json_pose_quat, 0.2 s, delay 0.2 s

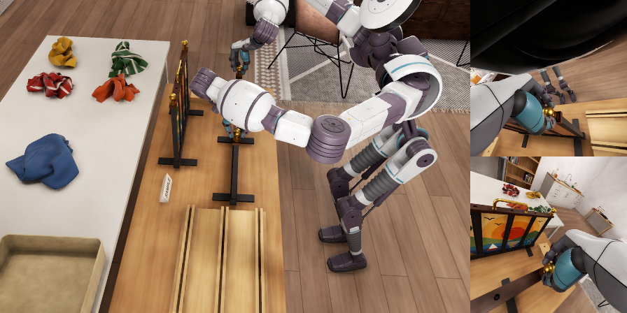R 624 -219 393, 0 0 -100, 53 -85 0, 17, tips 21 39 153, 34 76 155, 8 76 154. L 690 215 393, 0 0 -100, 96 29 0, 18, tips 21 -39 153, 34 -77 155, 9 -77 154. Base. Camera 884 1494 1453, -11 -73 -67, -99 11 4
{"right": {"position": [0.624, -0.219, 0.393], "rotation": [0.002, -0.962, -0.274, 0.000], "gripper": 0.017, "thumb": [0.021, 0.039, 0.153], "index": [0.034, 0.076, 0.155], "middle": [0.008, 0.076, 0.154]}, "left": {"position": [0.690, 0.215, 0.393], "rotation": [0.000, -0.594, -0.804, -0.002], "gripper": 0.018, "thumb": [0.021, -0.039, 0.153], "index": [0.034, -0.077, 0.155], "middle": [0.009, -0.077, 0.154]}, "base": [0.000, 0.000, 0.000]}

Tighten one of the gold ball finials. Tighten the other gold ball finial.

{"right": {"position": [0.623, -0.219, 0.393], "rotation": [0.005, -0.909, -0.416, -0.001], "gripper": 0.020, "thumb": [0.021, 0.037, 0.153], "index": [0.034, 0.078, 0.155], "middle": [0.008, 0.077, 0.154]}, "left": {"position": [0.690, 0.215, 0.394], "rotation": [-0.002, -0.465, -0.885, -0.004], "gripper": 0.021, "thumb": [0.021, -0.037, 0.153], "index": [0.034, -0.079, 0.155], "middle": [0.009, -0.078, 0.154]}}
